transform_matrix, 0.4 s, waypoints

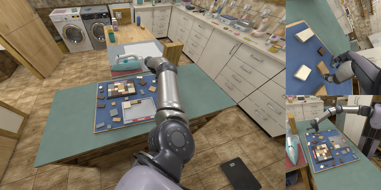R 293 -629 49, -11 18 -98, -85 -53 0, 22, tips 12 15 104, 13 64 105, 5 37 62, -8 34 55. Base. Head -57 52. Camera 92 -66 634, 34 -51 -79, -84 -55 0
matrix: 0.519 -0.847 -0.112 0.293 -0.828 -0.531 0.179 -0.629 -0.211 0.000 -0.978 0.049; gripper: 0.022; thumb: 0.012 0.015 0.104; index: 0.013 0.064 0.105; middle: 0.005 0.037 0.062; ring: -0.008 0.034 0.055
base: 0.000 0.000 0.000
head: -0.990 0.910

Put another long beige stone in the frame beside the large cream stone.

matrix: 0.497 -0.861 -0.107 0.296 -0.842 -0.508 0.181 -0.629 -0.210 0.000 -0.978 0.024; gripper: 0.023; thumb: 0.013 0.014 0.104; middle: 0.005 0.036 0.062
